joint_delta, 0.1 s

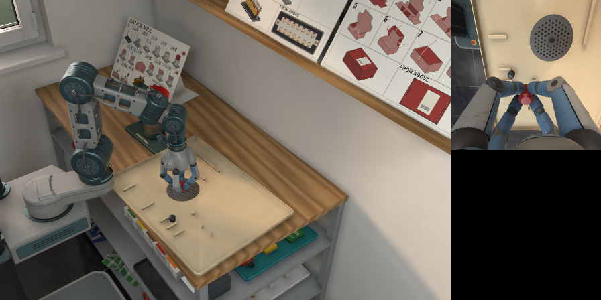R joints 16 24 -6 127 1 60 2, 428 -222 136, 0 -1 -100, 74 -67 1, 16, tips 0 -17 157, 17 0 157, 0 18 158, -18 0 157. Torso joints 594. Base. Camera -183 -1283 1263, 47 62 -63, 80 -60 1

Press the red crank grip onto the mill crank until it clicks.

R441490470486491545568485t500508496i489500495m500487494r513500494
